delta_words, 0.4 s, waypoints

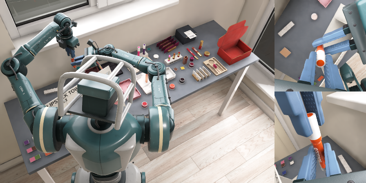R -317 1030 974, -95 29 -12, -12 1 99, 15. L -320 971 973, 1 100 -1, 84 -2 -55, 16. Base. Camera 1366, 2 80 60, 100 -2 0

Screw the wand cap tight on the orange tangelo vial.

R tipaway 0 close 15 L left 1 near 1 tipaway 0 open 15 B500500500
